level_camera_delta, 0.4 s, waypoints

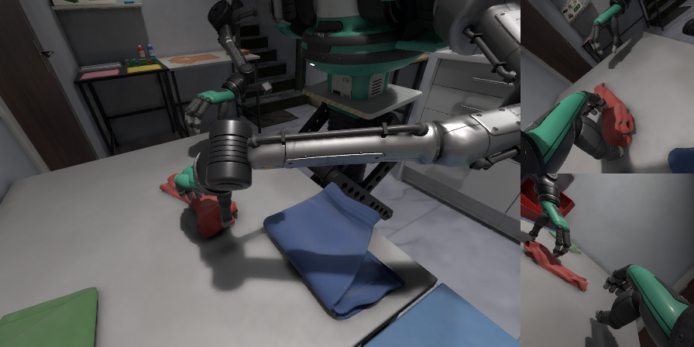R -165 261 593, -38 82 -44, -54 -58 -61, 41, tips 14 19 124, 21 74 125, 4 74 125, -13 75 122, -27 77 110. L -105 307 342, -9 99 12, 57 15 -81, 79, tips 15 0 124, 21 -94 125, 4 -94 125, -13 -94 121, -28 -95 107. Base. Camera 487, -3 57 82, 100 5 0

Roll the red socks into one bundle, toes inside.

R500500500500500500501t500500500i500500500m500501500r500500500l500500500 L499518500486500490499t500500500i500500500m500500500r500500500l500500500
